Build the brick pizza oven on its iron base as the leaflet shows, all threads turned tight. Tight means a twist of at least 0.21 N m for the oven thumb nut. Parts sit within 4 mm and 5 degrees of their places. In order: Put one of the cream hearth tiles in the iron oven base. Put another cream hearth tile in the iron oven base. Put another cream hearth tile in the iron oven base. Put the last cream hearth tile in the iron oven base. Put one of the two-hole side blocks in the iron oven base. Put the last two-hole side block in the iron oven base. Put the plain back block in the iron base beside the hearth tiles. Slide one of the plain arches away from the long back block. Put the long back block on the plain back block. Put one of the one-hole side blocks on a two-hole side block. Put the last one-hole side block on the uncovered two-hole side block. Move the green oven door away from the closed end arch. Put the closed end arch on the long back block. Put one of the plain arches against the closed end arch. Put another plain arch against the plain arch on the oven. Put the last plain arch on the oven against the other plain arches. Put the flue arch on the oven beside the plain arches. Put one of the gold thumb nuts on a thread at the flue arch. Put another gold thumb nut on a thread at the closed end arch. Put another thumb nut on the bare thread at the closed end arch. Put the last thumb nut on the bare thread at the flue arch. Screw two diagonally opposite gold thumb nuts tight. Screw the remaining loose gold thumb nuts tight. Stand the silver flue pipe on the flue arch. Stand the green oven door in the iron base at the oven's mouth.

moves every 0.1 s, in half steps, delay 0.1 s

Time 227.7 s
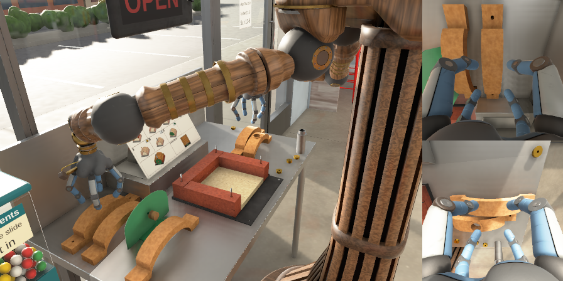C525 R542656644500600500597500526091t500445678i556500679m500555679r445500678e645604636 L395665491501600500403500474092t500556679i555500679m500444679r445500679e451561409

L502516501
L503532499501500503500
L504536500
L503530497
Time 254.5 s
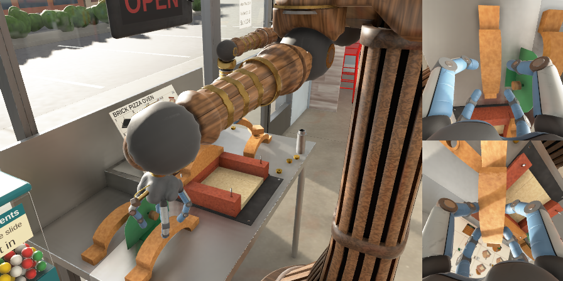C525 R510630576496600503452501412074t500450678i545501678m503544678r453498678e578554654 L456665455493600504404494472092t500556679i556500679m500444679r444500679e483550360

R487486460504464502500e451484483
R487486460502464501500e451480481
R487488460502466501500e452484479
R488490458504466502500e451492477
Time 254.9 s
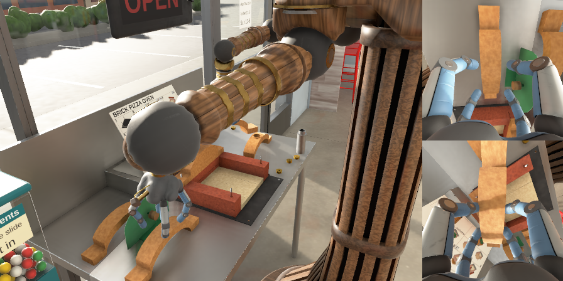C525 R506628566495600504478502402074t500450678i545501678m503544678r453498678e567551649 L456665455493600504404494472092t500556679i556500679m500444679r444500679e483550360

R487490455503464503500e452490475
R486494452501464503500e451488472
R485504450502464501500
R483518449504466502500m485481492r520513492
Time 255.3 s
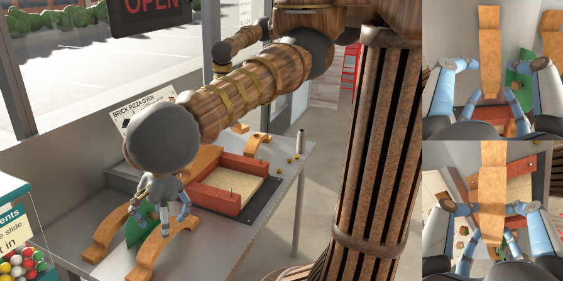C525 R502628558492600504502504400074t500450678i545501678m503544678r453498678e558549645 L456665455493600504404494472092t500556679i556500679m500444679r444500679e483550360

R486546457504472502500
R493570471502480501500
R498574488500490500500
R503564499e498534490
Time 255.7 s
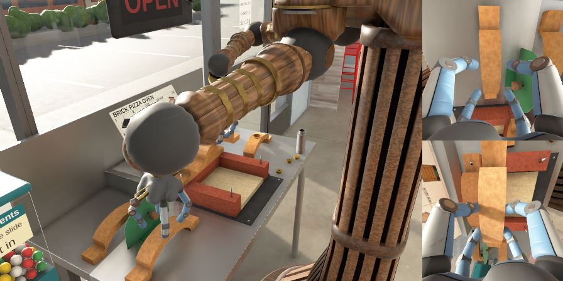C525 R499639548492600505524507403074t500451678i545501678m503544678r453498678e549555638 L456665454493600504404494472092t500556679i556500679m500444679r444500679e483550360

R506548502e501524494
R506534501e502518496
R504514502
hold
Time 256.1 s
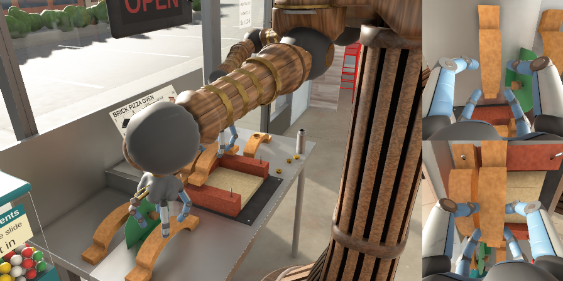C525 R499652548492600505525507403074t500451678i545501678m503544678r453498678e549562636 L456665455493600504404494472092t500556679i556500679m500444679r444500679e483550360

hold
hold
Rr520514493
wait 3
R506492502
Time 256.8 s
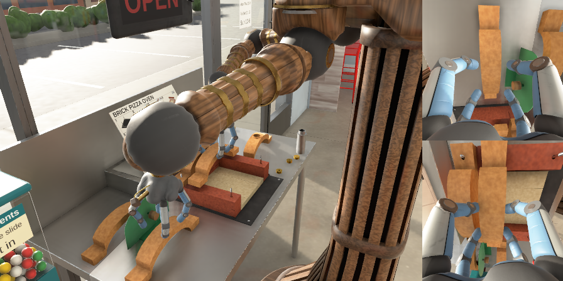C525 R499652548492600505525507403074t500451678i545501678m503544678r453498678e549562637 L456665455493600504404494472092t500556679i556500679m500444679r444500679e483550360

hold
R504494500
R503494499502500501500
R503496499
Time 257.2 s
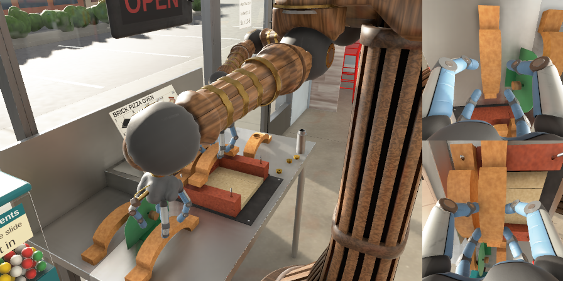C525 R499652548492600505525507403074t500451678i545501678m503544678r453498678e549562637 L456665455493600504404494472092t500556679i556500679m500444679r444500679e483550360

R503496497501500498500
R506502496499500497500
R505508498
R504510500
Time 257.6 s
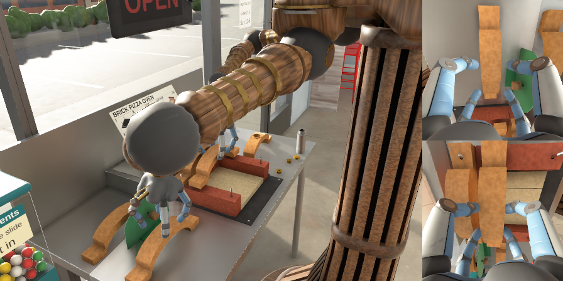C525 R499654547493600505525507403074t500451678i545501678m503544678r453498678e548562636 L456665455493600504404494472092t500556679i556500679m500444679r444500679e483550360

R504510500
R503510499t500507498i490496497m496490497r510504497
R502504501t500499500i499500500m500499500r501500500
Ri501500500m500501500r499500500
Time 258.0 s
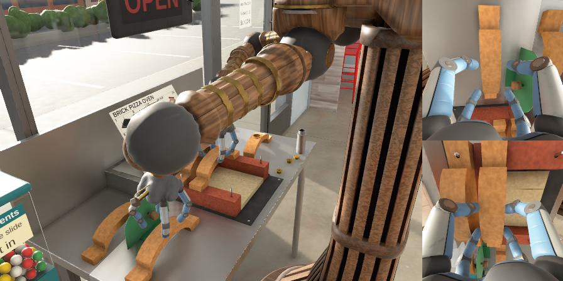C525 R499656547493600505525507403075t500449678i545502678m503544678r452497678e549564635 L456665455493600504404494472092t500556679i556500679m500444679r444500679e483550360

Rt500499500i502499500m499502500r498501500
Rt500499500i502499500m499503500r498502500
Rt500498500i503499500m499503500r497502500
Rt500495500i508498500m498510500r495503500
R504498500t500494500i509498500m498508500r494503500
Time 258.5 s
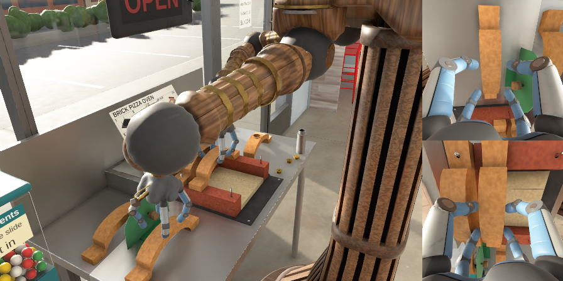C525 R499657547493600505525507403081t500447678i549502678m503548678r449498678e549564636 L456665455493600504404494472092t500556679i556500679m500444679r444500679e483550360

Rt500496500i506499500
Rt500501500i502500500m499502500r499501500
hold
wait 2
Rm499500500
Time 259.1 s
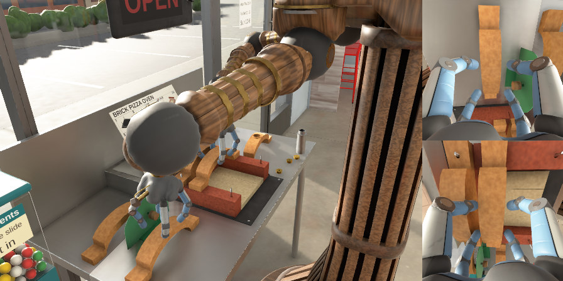C525 R499657547493600505525507403091t500444678i556500678m501555678r445500678e549564636 L456665455493600504404494472092t500556679i556500679m500444679r444500679e483550360

R504496500503500503500
R507494499508500512500
R508492497511500520500
R508490497512500523500
R510492498512500523500t500502500i497500500m500497500r503500500
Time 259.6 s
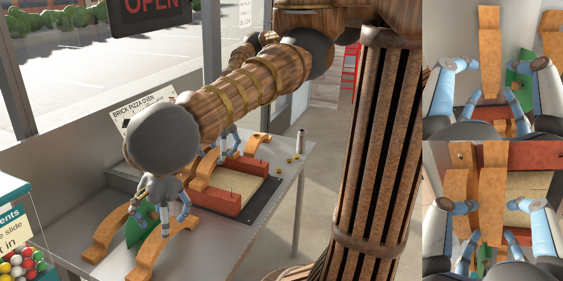C525 R500656547484598510524514404091t500444678i556500678m500555678r445500678e548564635 L456665455493600504404494472092t500556679i556500679m500444679r444500679e483550360

R510492498512500523500t500505500i492500499m500492499r508500499
R503494499508500517500t500500501i500500501m500501500r500500501
R491496505m500503501
R486500512502500501500t500497500r496500501
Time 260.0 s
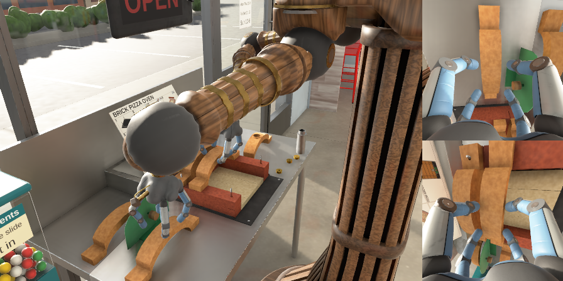C525 R500654547469593518521525405086t500447679i552500679m500552678r448500679e545564633 L456665455493600504404494472092t500556679i556500679m500444679r444500679e482550360

R486500513i502499500m500502501r498500500
R484500513m498501500
R483502514
R486502512i500497500m497500500
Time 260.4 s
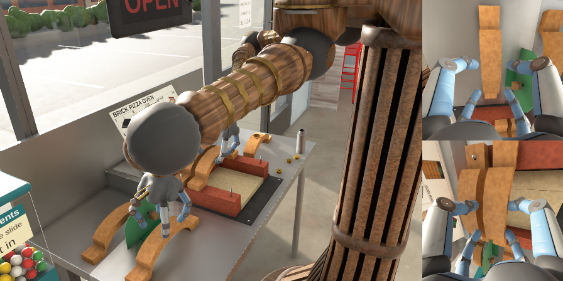C525 R496654549470594518521525406092t500445679i556502679m502556679r445500679e546563634 L456665455493600504404494472092t500556679i556500679m500444679r444500679e482550360

Ri500496500
Ri500496500m496499500
hold
Ri499496500
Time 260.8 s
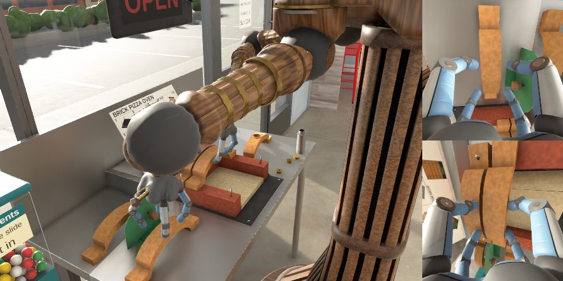C525 R495654550470594518521525406092t500445679i556501679m501556679r445500679e546563634 L456665455493600504404494472092t500556679i556500679m500444679r444500679e482550360

Rm497499500
hold
R499498502
R494498504
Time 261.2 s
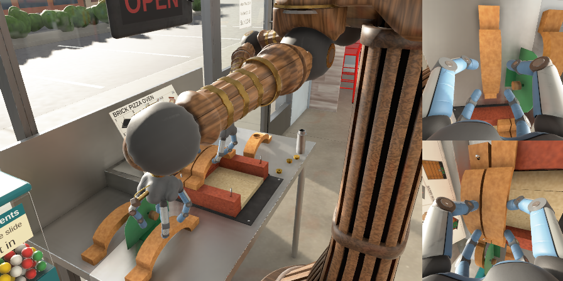C525 R495654550469593518521525406091t500445679i556499679m500556679r445500679e546563634 L456665455493600504404494472092t500556679i556500679m500444679r444500679e482550360

R491500505
R494500504m498499500
R497498503i499498500
hold
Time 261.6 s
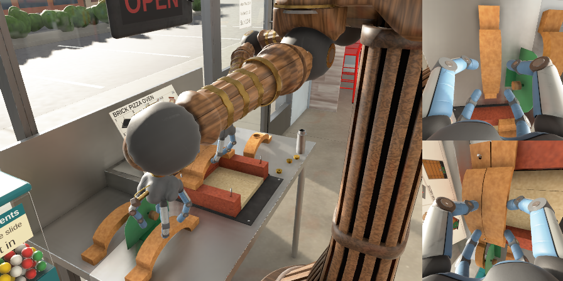C525 R494654550470594518521525406091t500445679i556499679m500556679r445500679e546563634 L456665455493600504404494472092t500556679i556500679m500444679r444500679e482550360

hold
hold
Ri499499500
L502502501
R504498500 L504516502
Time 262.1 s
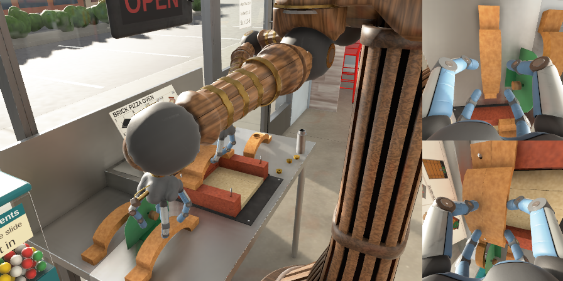C525 R493654550469593518521525406092t500445679i556500679m500556679r445500679e546563634 L456665455493600504404494472092t500556679i556500679m500444679r444500679e482550360

R508492497i499499500m498498500e494492498 L504530502
R508474497 L504534502
R507456505i500501500m501500500 L503530499
R512452529499500497500m502501500 L504524500
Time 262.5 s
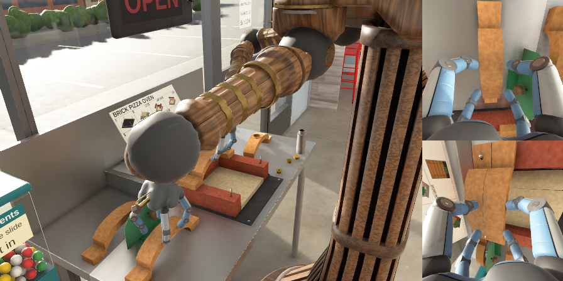C525 R494649550469593518521526406090t500445679i555499679m498554679r445500679e546559634 L456672455493600504404495472092t500556679i556500679m500444679r444500679e482555361

R517458557497500497500 L506518502t500497500i496500500m500504500r503500500
R523474584496500494500 L503510503t500495500i495500500m500506500r505500500
R529492600495500491500e592460564 Li495500500
R529498604493500491500 Lt500495500i495500500m500501500r505500500
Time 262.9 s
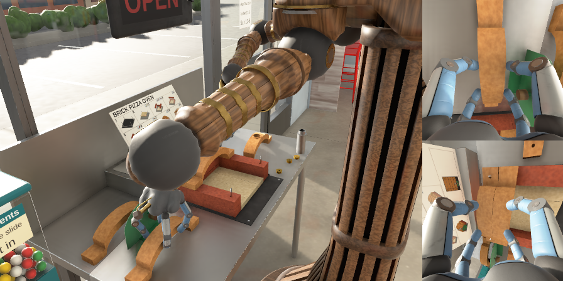C525 R499643567473595516522522405091t500445679i555500679m500555679r445500679e562551647 L456675455493600504404495472084t500551679i552500679m500448679r448500679e482558362

R529498604494500489500 Lt500495500i499500500r504500500
R528498603494500489500 Lt500495500r504500500
R528498603494500489500 Lt500501500i501500500r505500500
R529500604494500489500 Lt500496499i491501498m500509498r506500499
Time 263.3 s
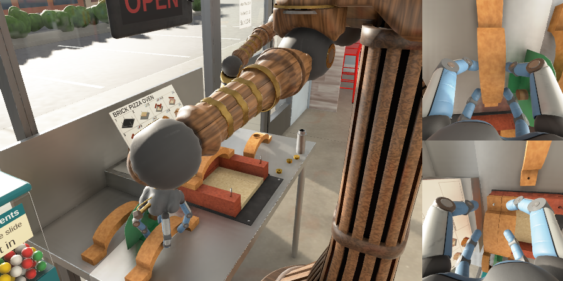C525 R504643587480597511524516404091t500445679i555500679m500555679r445500679e579545655 L456675455493600504404494472081t500548679i552499679m500447679r451500679e482558361

R529500604494500489500e576464520 L503494499t500489497i482501495m500518495r514499496
R529498604494500489500 L503476499t500483494i474501491m500526491r521499492
R528498603494502489500 L502452501t500483494r522499491
R529498604494502489500 L502424501i478504492m496520493r521497492
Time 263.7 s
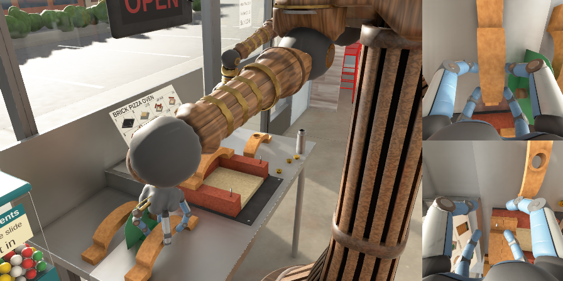C525 R510643610489599506525509404091t500445679i555500679m500555679r445500679e597537660 L456673455493600504404495472072t500546678i547496678m503454678r455502678e482556361

R531498605494500489500 L508404508i479507492m495518494
R531500605493500491500e540486502 L519404526
R527508599495500491500 L535416550i479508492m494518493r520495492
R521530583498500495500 L547442573
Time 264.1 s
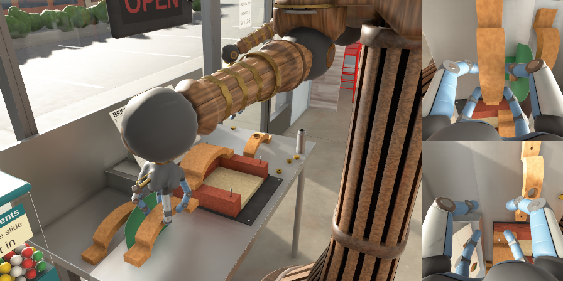C525 R517644635498600500526501403091t500445679i555500679m500555679r445500679e612534661 L460652460493600504404494472072t500545678i547497678m503454678r455502678e480543362

R518552560500500496500 L555466585
R509556530 L557484590i479510492m493518494r520494492
R503544508e489526500 L559490591500502500500
R502524496e489512500 L560494589
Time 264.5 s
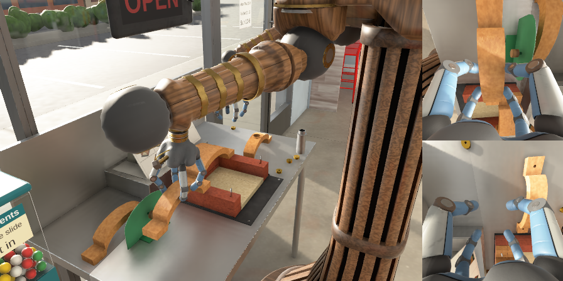C525 R519654644500600499526499403091t500444679i555500679m500555679r445500679e613540661 L470648477493600504404494472072t500545678i547497678m503454678r455502678e470548372

L561494587i478511492m492518494
R503498497 L562494588
L562494590i478512492m491518494r520493492
L559494591503502499500
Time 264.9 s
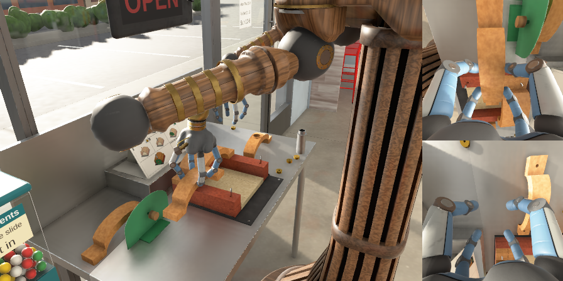C525 R519656644500600500526500403091t500445679i555500679m500555679r445500679e612541661 L483648497493600504404494473072t500546678i547497678m503454678r455502678e456558395

L557494590i478513491m490518493
L558494588
L560494589i479514492m489518494r520492492
L560496589e492526631
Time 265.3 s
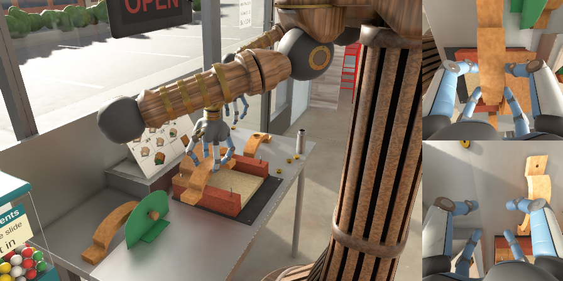C525 R519656644500600500526500403091t500445679i555500679m500555679r445500679e612541661 L497648521493600504404494474072t500546678i547497678m503454678r455502678e448569430

L556498583
L548498571i479515491
L539500556502502501500
L529506539m488517493r521491491
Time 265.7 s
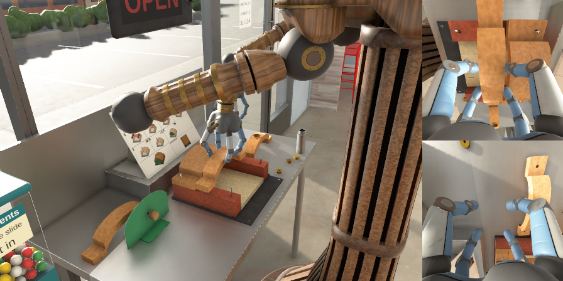C525 R519656644500600500526500403091t500445679i555500679m500555679r445500679e612541661 L507649536493600504404494474072t500546678i547498678m503454678r455502678e448573449

L518508523
L509502510
Lm487517493
hold
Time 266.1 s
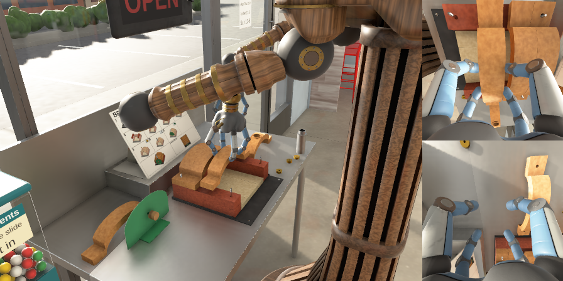C525 R519656644500600500526500403091t500445679i555500679m500555679r445500679e612541661 L510651541493600504404494474072t500546678i547498678m503454678r455502678e450576458

hold
L502494496m486517493r521490491
hold
R500498496
L502492496
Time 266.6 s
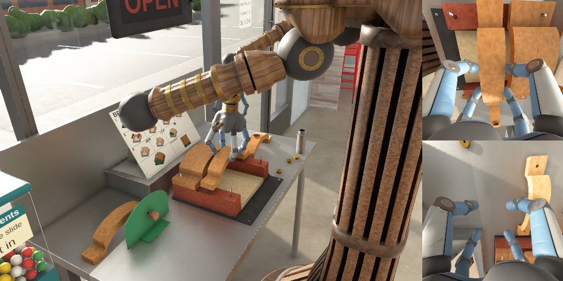C525 R519656644500600500526500403091t500445679i555500679m500555679r445500679e612541661 L510651541493600504403494474072t500546678i547498678m502454678r455502678e450576458

R501496494
hold
Lt501485494m485517493r521489491
R501498498
L501496494500500496500
